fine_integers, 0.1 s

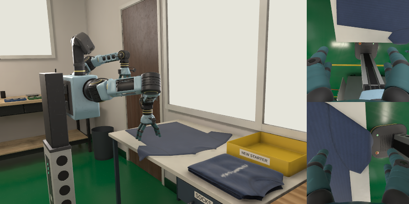R 370 -204 101, 0 0 -100, -99 12 0, 112, tips 19 -66 131, 19 66 131, -19 66 131, -19 -66 131. L 419 163 371, 0 0 -100, 0 -100 0, 112, tips 19 66 131, 19 -66 131, -19 -66 131, -19 66 131. Base. Camera -358 -1374 532, 54 82 -16, 83 -55 -3
37001,-20441,10128,20863,-23474,12,11170,1857,-6588,13114,1857,6581,13117,-1857,6577,13118,-1857,-6574,13120,41895,16251,37096,-31414,-13,34,11170,1857,6610,13104,1857,-6606,13105,-1857,-6606,13105,-1857,6615,13101,0,0,0

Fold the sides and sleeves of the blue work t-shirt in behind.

37004,-20437,10130,20861,-23474,11,11170,1858,-6488,13114,1857,6567,13123,-1857,6567,13123,-1857,-6474,13120,41920,16322,36952,-31411,-13,48,11170,1857,6510,13104,1857,-6506,13105,-1857,-6506,13105,-1857,6515,13101,16,-14,-1
